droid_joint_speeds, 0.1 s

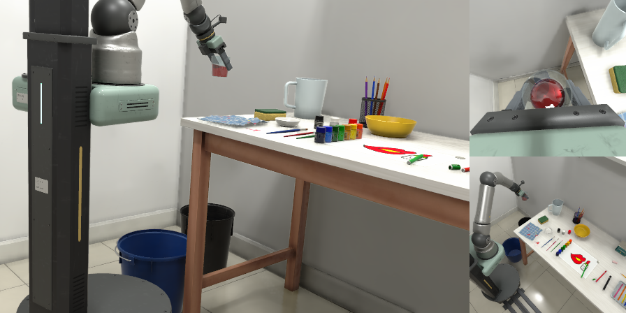R joints -14 37 1 97 -58 27 -94, 690 86 900, 56 -24 -79, -39 -92 0, 70. Torso joints 468. Base. Camera -941 -973 974, 84 50 -21, 53 -85 8

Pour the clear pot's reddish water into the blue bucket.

[0.02, 0.02, 0.01, -0.02, 0.01, 0.00, -0.02, 0.39, 0.000, 0.046, 0.175, 0.18]
